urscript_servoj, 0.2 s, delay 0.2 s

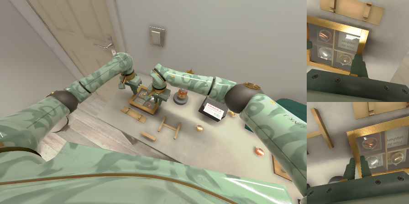R joints 74 2 -90 76 -141 101 61, 447 42 48, 0 0 -100, 30 95 0, 15. L joints 51 31 -49 88 100 -120 -116, 494 192 55, -4 -13 -99, 30 94 -13, 0. Torso joints 378. Base. Camera 121 12 552, 54 10 -84, 18 -98 0
servoj([1.2967, 0.0389, -1.5750, 1.3199, -2.4688, 1.7677, 1.0619]) # right
rq_move(219) # right
servoj([0.8918, 0.5428, -0.8587, 1.5322, 1.7458, -2.0905, -2.0288]) # left
rq_move(255) # left
set_torso([0.378])
set_base([0.000, 0.000, 0.0000])

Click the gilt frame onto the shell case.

servoj([1.2938, 0.0359, -1.5753, 1.3139, -2.4687, 1.7633, 1.0607]) # right
rq_move(255) # right
servoj([0.9325, 0.5645, -0.8708, 1.5664, 1.8178, -2.1320, -1.9741]) # left
set_base([0.000, 0.000, 0.0001])
